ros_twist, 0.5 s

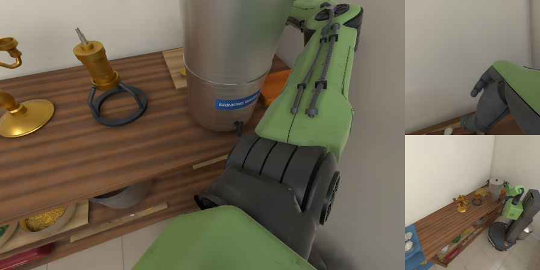R 482 -750 104, 71 34 -61, 51 -85 12, 25, tips 15 19 124, 15 74 126, 6 44 74, -10 40 66. Base. Camera 95 -56 419, 35 -44 -83, -78 -63 0

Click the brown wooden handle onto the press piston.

twist: {linear: {x: 0.001, y: 0.000, z: -0.047}, angular: {x: 0.00, y: 0.00, z: 0.00}}
gripper: {position: 0.025}
thumb: {thumb_x: 0.000, thumb_y: 0.000, thumb_z: 0.000}
index: {index_x: 0.000, index_y: 0.000, index_z: 0.000}
middle: {middle_x: 0.000, middle_y: 0.000, middle_z: 0.000}
ring: {ring_x: 0.000, ring_y: 0.000, ring_z: 0.000}
cmd_vel: {linear: {x: 0.000, y: 0.000}, angular: {z: 0.000}}
